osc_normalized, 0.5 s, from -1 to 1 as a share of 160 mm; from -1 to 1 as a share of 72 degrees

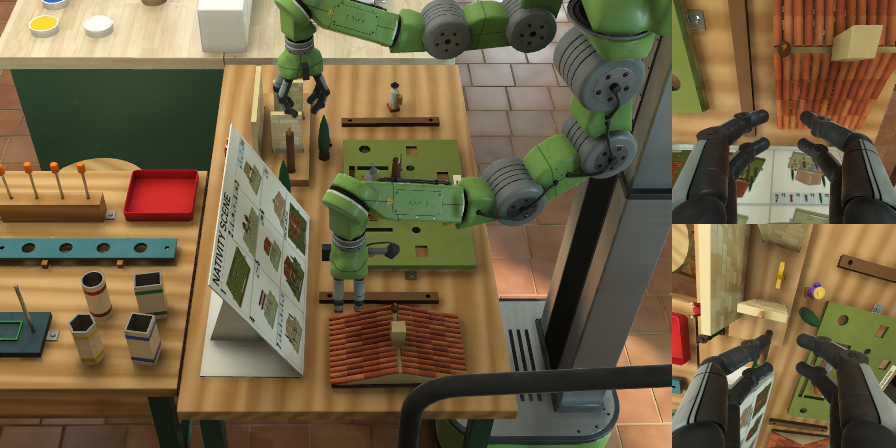R 574 -167 182, -1 0 -100, -97 -26 1, 28, tips 18 -22 147, 18 22 146, -18 22 146, -18 -22 146. L 479 297 90, -1 1 -100, 1 100 1, 34, tips 18 25 146, 18 -25 146, -18 -25 146, -18 25 146. Base. Camera 518 1376 1383, -1 -70 -71, -100 1 1

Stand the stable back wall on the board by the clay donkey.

[0.499, -0.431, -0.003, -0.001, 0.001, -0.157, 0.55, 0.000, 0.000, 0.000, 0.000, 0.000, 0.000, 0.000, 0.000, 0.000, 0.000, 0.000, 0.000, 0.001, -0.002, 0.000, 0.000, 0.000, 0.000, 0.47, 0.000, 0.000, 0.000, 0.000, 0.000, 0.000, 0.000, 0.000, 0.000, 0.000, 0.000, 0.000, 0.000, 0.000, 0.000]
